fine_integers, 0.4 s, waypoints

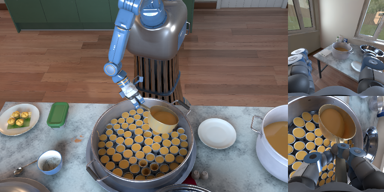R 142 -639 235, 62 -16 -77, 54 -63 56, 0, tips 0 -10 112, 17 1 109, -18 10 114. L 479 34 511, 73 -68 -7, -67 -73 15, 115, tips 0 72 116, 15 -71 117, -15 -71 117. Camera 552 -1486 1266, -28 63 -72, 93 36 -5
14167,-63931,23519,23992,10488,7404,0,0,-1008,11210,1657,52,10911,-1839,1027,11422,47922,3437,51092,18561,-5794,16308,11460,0,7198,11557,1520,-7067,11728,-1520,-7067,11728

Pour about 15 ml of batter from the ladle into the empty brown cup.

14745,-63142,24185,23576,10785,6627,0,-100,393,10098,1333,164,11000,-1137,-483,10395,47935,3542,51098,18556,-5793,16308,11460,0,7198,11557,1520,-7067,11728,-1520,-7067,11728
